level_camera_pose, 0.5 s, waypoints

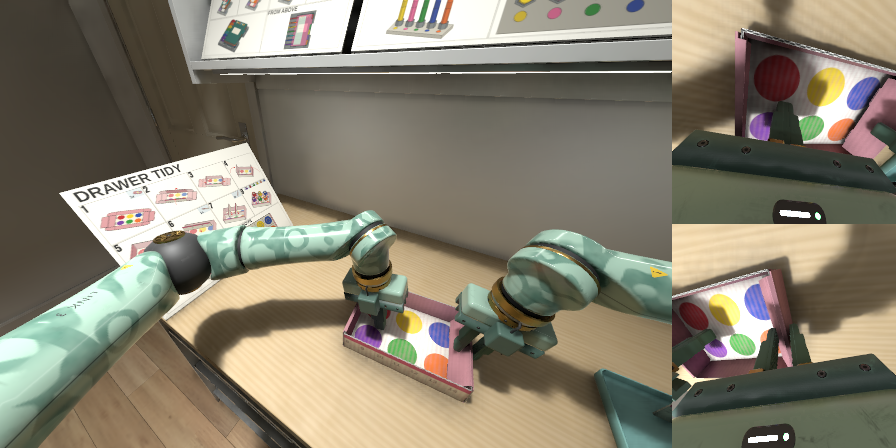R 230 395 208, -15 99 8, 89 17 -43, 17. L 91 424 275, 19 98 -7, 88 -21 -43, 0. Base. Camera 1238, 0 55 83, 100 0 0
R557599302485599508589517457017 L523606319519598493588479457000 B500500500

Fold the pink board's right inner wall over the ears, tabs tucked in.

R557603302500600501590500457016 L523607319519598492588479457001
